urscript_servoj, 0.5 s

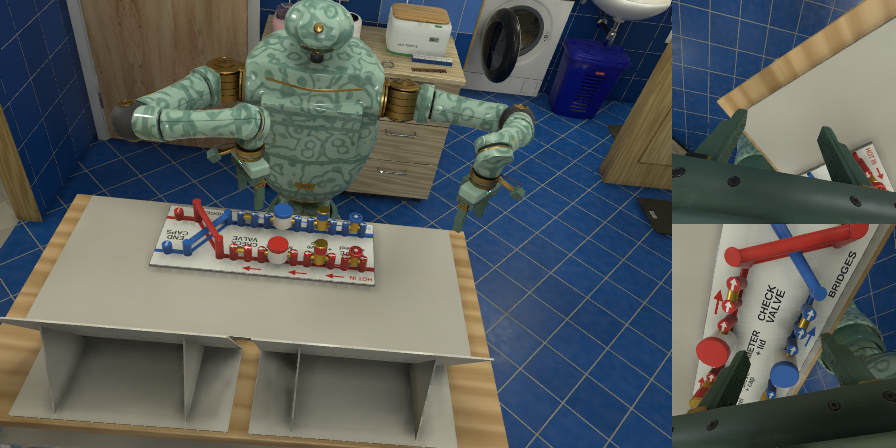R joints 103 38 -77 124 -124 125 98, 397 -128 160, 0 1 -100, -82 -58 0, 79. L joints 113 80 -86 112 144 -130 -55, 422 416 173, 0 1 -100, 71 -71 0, 79. Torso joints 255. Base. Camera 1419 24 1045, -73 5 -68, -3 99 11
servoj([1.8058, 0.6594, -1.3435, 2.1618, -2.1684, 2.1810, 1.7144]) # right
rq_move(71) # right
servoj([1.9705, 1.3933, -1.5061, 1.9578, 2.5214, -2.2685, -0.9541]) # left
rq_move(71) # left
set_torso([0.255])
set_base([0.000, 0.000, 0.0000])

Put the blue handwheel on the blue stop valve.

servoj([1.9111, 1.0913, -1.4112, 2.1500, -2.1366, 2.2144, 1.2590]) # right
servoj([1.9707, 1.3929, -1.5064, 1.9581, 2.5212, -2.2694, -0.9531]) # left
set_base([0.000, 0.000, -0.0002])
